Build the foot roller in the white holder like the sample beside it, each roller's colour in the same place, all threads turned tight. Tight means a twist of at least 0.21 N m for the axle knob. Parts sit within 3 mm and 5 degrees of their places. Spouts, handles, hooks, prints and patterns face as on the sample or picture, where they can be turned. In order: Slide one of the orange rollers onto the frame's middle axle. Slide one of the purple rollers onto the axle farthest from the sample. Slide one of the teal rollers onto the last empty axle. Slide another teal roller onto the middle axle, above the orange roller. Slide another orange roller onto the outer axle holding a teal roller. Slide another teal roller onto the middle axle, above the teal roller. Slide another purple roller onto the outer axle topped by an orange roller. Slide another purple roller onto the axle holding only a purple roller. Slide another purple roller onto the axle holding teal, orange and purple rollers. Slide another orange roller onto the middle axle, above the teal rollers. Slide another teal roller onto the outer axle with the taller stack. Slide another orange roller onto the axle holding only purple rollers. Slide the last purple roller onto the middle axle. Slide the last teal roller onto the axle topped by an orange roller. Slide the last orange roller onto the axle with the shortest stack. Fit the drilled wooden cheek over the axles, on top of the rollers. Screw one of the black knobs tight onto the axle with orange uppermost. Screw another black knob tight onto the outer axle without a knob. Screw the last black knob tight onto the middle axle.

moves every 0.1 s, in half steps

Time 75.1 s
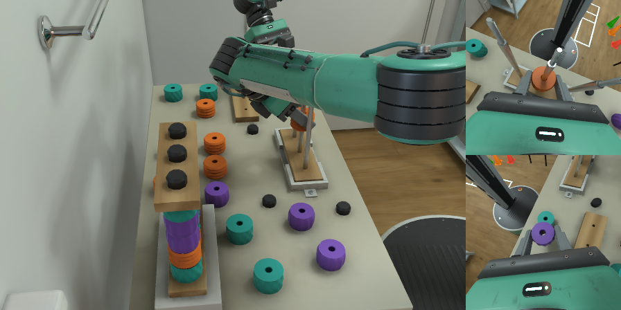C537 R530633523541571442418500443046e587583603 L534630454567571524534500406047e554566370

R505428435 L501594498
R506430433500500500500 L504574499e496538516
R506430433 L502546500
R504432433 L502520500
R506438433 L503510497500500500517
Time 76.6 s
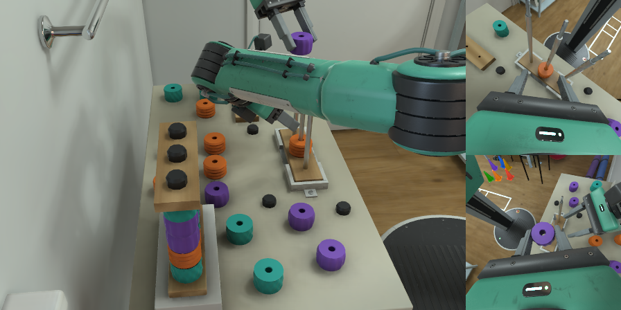C537 R531593470541571443418500443046e564564575 L522623449557571541558500419064e557564363

R503498481 L494430450500462500500
L490450424500462500500
L487472406502460500500e555486414
L488488402502462500500
L488500402500462500500
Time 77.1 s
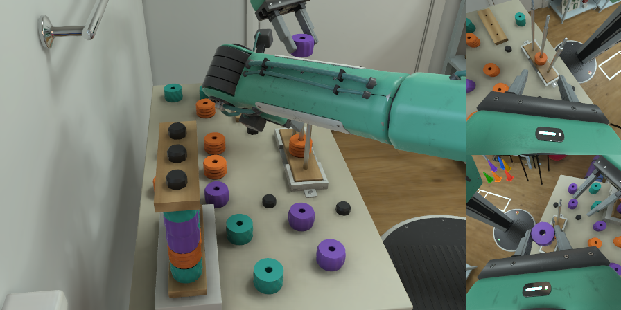C537 R532593467540571442418500443046e563565574 L519612427538571560584500446064e571559341

L487510404500462500500
L487518404500462500500
L487526406500462500500e558512444
L489528412500464500500
L489530420500468500500
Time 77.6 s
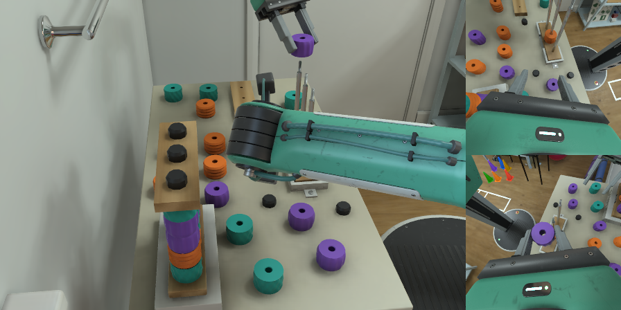C537 R532593467540571442418500443046e563564574 L515618403516571569597500477064e587562324

L489534422498480500500
L491538420
L490544416e507520494
L490550410500500500500e501518498
L490554410e498520500
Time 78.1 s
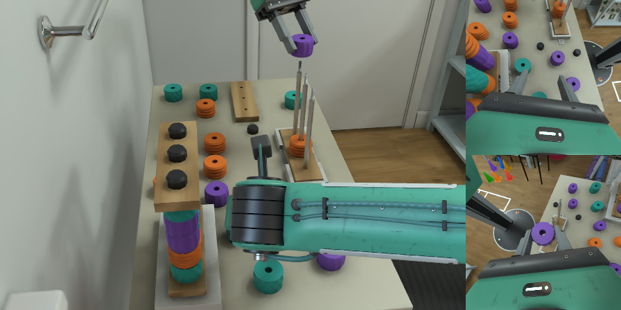C537 R532593467540571442418500443046e563564574 L512630380512571570599500483064e594567320

L492552416
L493540438
L496524460
L500510484
hold
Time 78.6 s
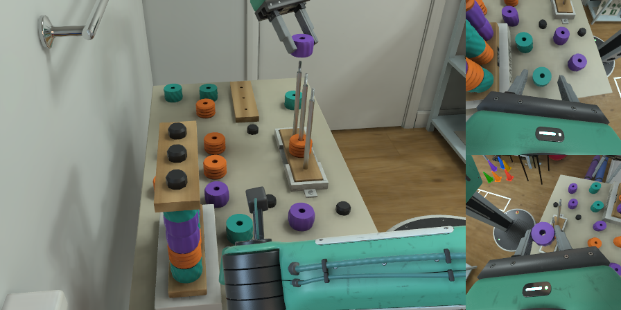C537 R532593467540571442418500443046e563564574 L511638368512571570599500483064e593571320

hold
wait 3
R503498503 L501496504
R503498505
L501496504
hold
